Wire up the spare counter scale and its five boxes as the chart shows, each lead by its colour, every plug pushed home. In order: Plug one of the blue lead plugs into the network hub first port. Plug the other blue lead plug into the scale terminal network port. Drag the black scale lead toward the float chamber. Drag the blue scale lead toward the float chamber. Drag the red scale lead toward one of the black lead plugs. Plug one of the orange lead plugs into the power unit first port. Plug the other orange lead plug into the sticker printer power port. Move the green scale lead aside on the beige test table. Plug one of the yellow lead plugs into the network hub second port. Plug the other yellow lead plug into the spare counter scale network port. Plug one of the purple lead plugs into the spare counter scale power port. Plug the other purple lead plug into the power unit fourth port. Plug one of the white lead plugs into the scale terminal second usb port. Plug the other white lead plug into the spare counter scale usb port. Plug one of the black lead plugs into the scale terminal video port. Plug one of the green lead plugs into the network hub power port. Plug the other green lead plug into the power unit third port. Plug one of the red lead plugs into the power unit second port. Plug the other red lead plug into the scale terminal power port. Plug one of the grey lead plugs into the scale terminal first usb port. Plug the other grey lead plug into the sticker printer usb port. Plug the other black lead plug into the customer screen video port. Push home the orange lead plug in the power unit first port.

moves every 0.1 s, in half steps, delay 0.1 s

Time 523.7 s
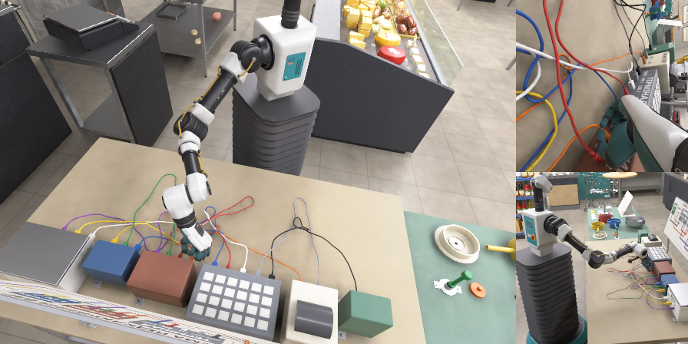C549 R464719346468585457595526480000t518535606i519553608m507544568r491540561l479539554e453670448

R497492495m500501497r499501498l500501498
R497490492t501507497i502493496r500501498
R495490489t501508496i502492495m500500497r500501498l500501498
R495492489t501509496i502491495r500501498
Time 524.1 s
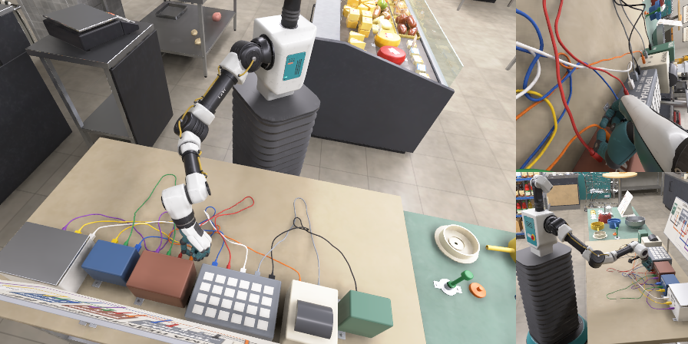C549 R463718346468585458595526480000t519536606i520553608m507545565r490541558l478541552e454670447

R495494489t500510495i500490494
R495494491t499511495i498489494m500501499r500501499
Rt499512494i499488492
hold
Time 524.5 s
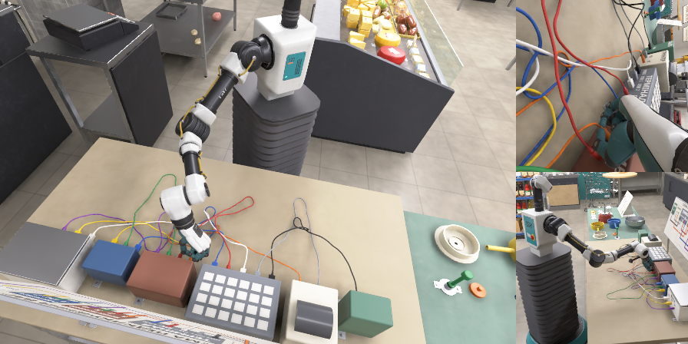C549 R463718345468585458595526481000t519537606i520553608m507545563r490542556l478542551e455670447

hold
R502494500
R507496509
R507496511
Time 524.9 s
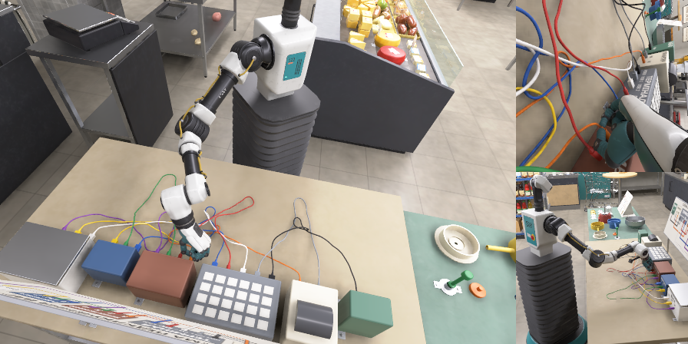C549 R463718345468585457595526481000t518537606i520553608m507545562r490543556l478542551e454670447

Rt501510495i501489493
Rt502512494i502488492
R505494507
hold
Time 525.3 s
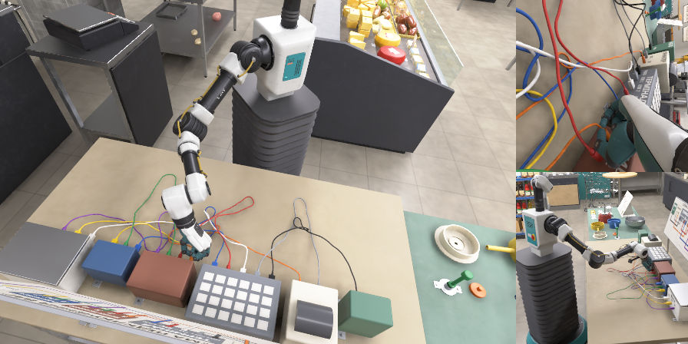C549 R463719346468585457595526480000t517537606i519552608m507545562r490543556l478542551e452670448

R501496504t502508495i502493494m500500502r500500502l501499501
R500494502t501500499i500503498m500498507r500498506l501497503
R501484504t500494502i498510500m500499508r500498505l501498507
R503468508t500493501i497510500r500498507
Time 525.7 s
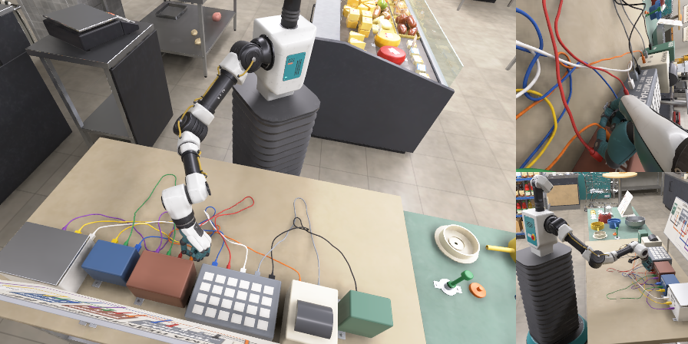C549 R463718346468585457595526480000t518536606i519556607m507544568r490541561l479539555e452670448

R504452517i498508501m500500506l500500504
R503442523t500498499i500503500m500500502r500500502
R504432529m500500502r500500501l500500501
R506430531i500499500m500500501l500500501
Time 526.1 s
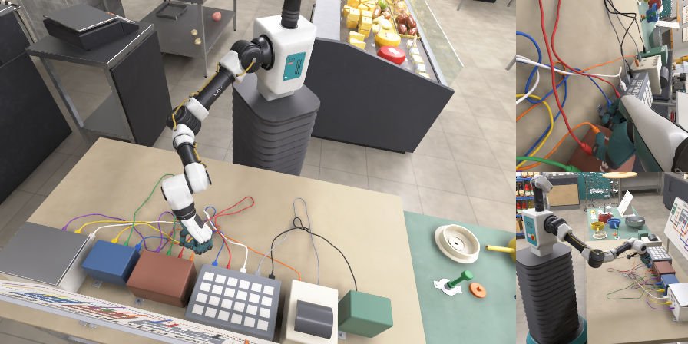C549 R464707350468584457594526480008t518530606i518564608m507544573r490540565l479539559e444662451

R506438531500500500500
R507452525
R506472515
R503488507
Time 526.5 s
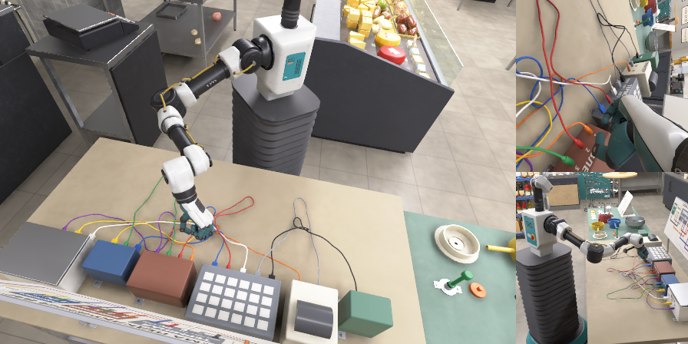C549 R465698354467584457594526480008t518531606i518563608m507544574r490540566l479539560e435650453

hold
hold
B499501500
B493506500
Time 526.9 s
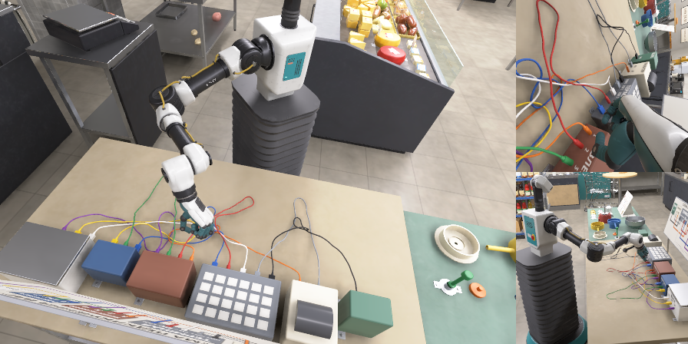C549 R465697354468584457594526480008t518531606i518563608m507544574r490540566l479539560e434647454

B482515499
B472523499
B468526499
B473523499
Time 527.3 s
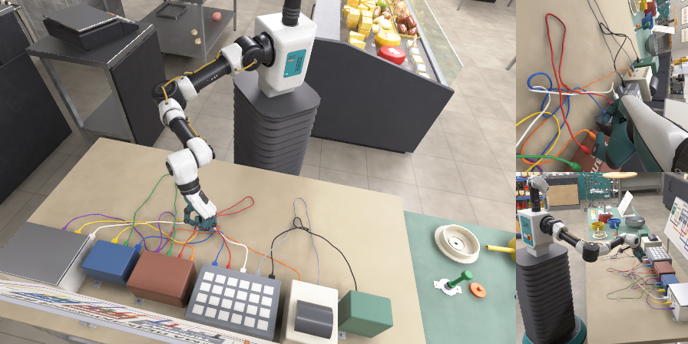C549 R467698364468585457595526480008t518531606i518563608m507544574r490540566l479539560e435646462

B484514499
hold
hold
hold
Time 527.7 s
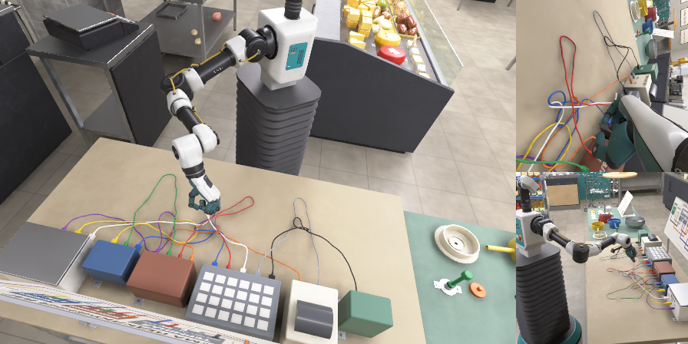C549 R468697374468584457594526480008t518531606i518563608m507544574r490540566l479539560e438648472

hold
hold
hold
hold
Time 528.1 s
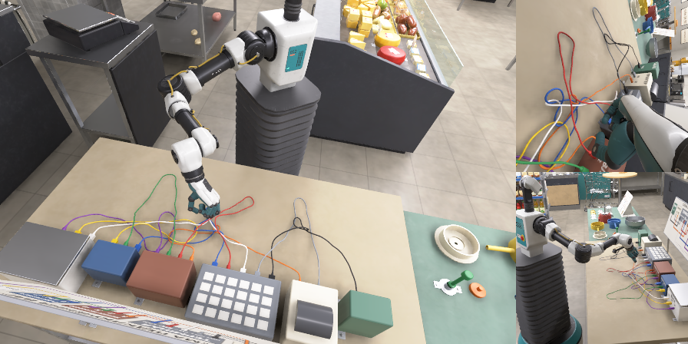C549 R468697373467584457594526480008t518531606i518563608m507544574r490540566l479539560e438647472

hold
hold
hold
R502494502
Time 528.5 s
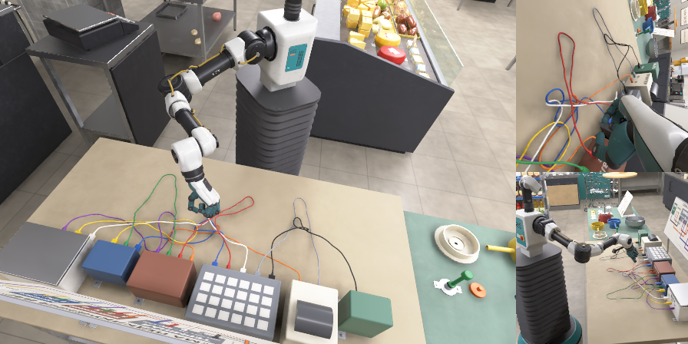C549 R468698372468584457594526480008t518531606i518563608m507544574r490540566l479539560e438647472

R501484504e502496500
R501468504e504486503
R502452502e506476503
R501446504e504470501
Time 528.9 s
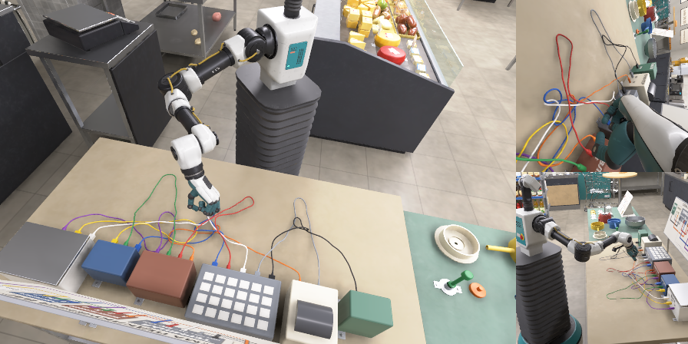C549 R468693372468584457594526480008t518531606i518563608m507544574r490540566l479539560e438646472

R502452502e506472501
R500458502e506478501
R502470502500500500500e508484501
R502468502e508482501
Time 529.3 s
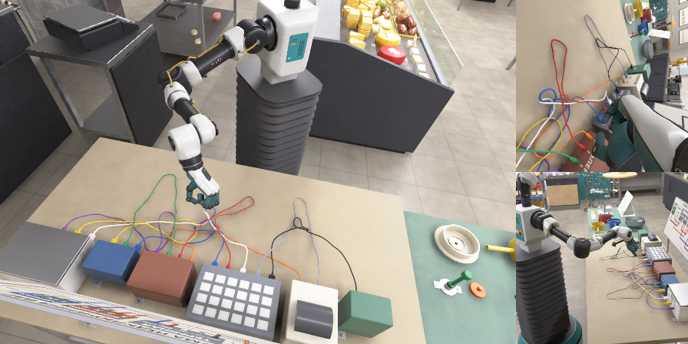C549 R468684373468584457594526480008t518531606i518563608m507544574r490540566l479539560e439640472

R502462502e508476501
R502458502e508474501
R502460502e508474499
R502462502e508474499
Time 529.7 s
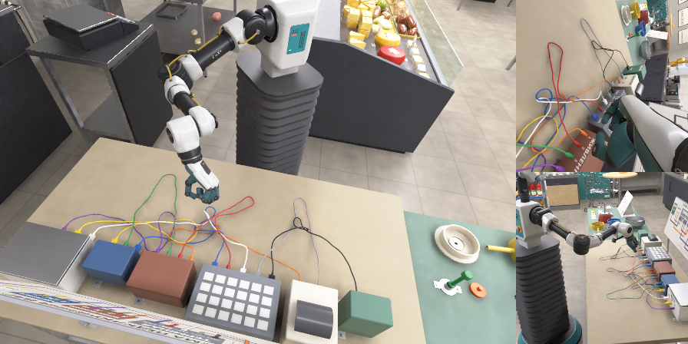C549 R468677372468584457595526480008t518531606i518563608m507544574r490540566l479539560e440635472

R502470502e510476501
R502482502e508486501
hold
hold
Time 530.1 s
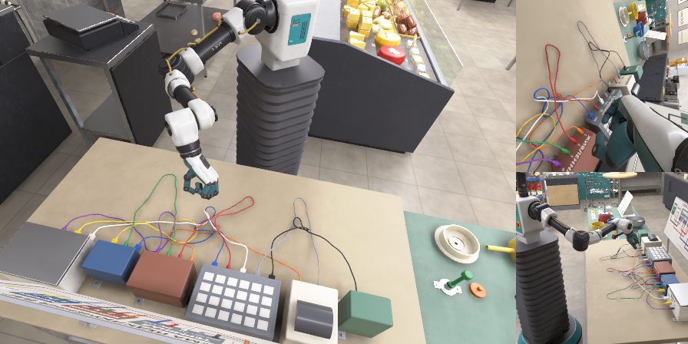C549 R468672372468584457594526480008t518531606i518563608m507544574r490540566l479539560e441629472

hold
hold
hold
hold
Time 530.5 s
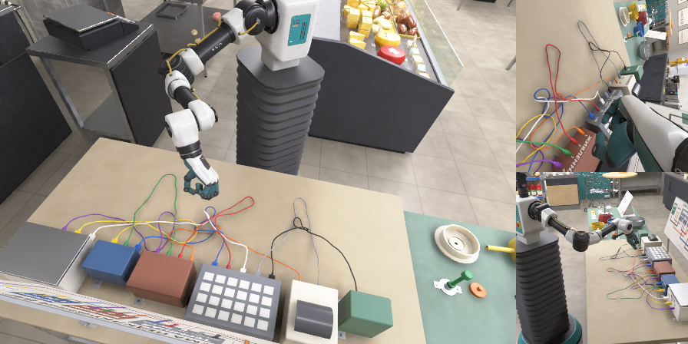C549 R468673373468584457594526480008t518531606i518563608m507544574r490540566l479539560e441630472

hold
hold
hold
hold
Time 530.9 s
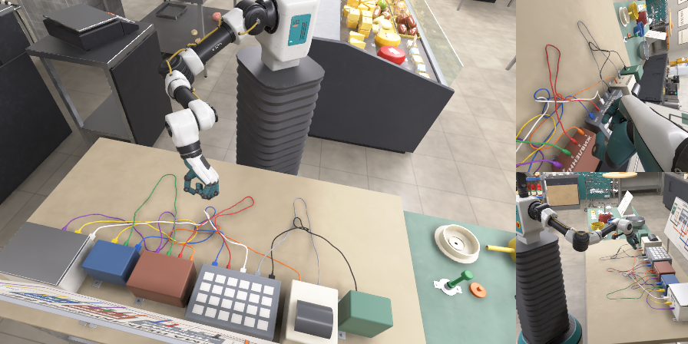C549 R468672373468584457594526480008t518531606i518563608m507544574r490540566l479539560e441630472

hold
hold
hold
hold
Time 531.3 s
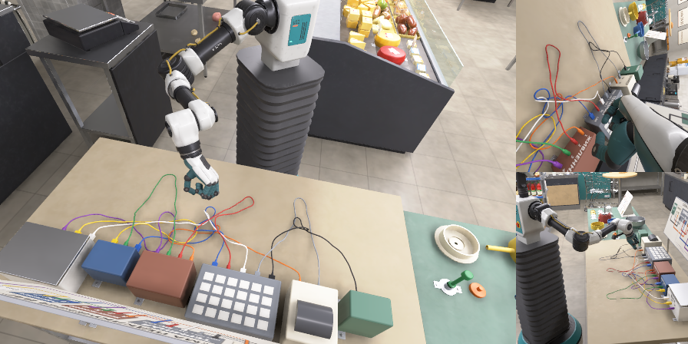C549 R468672373468584457594526480008t518531606i518563608m507544574r490540566l479539560e441630472

done
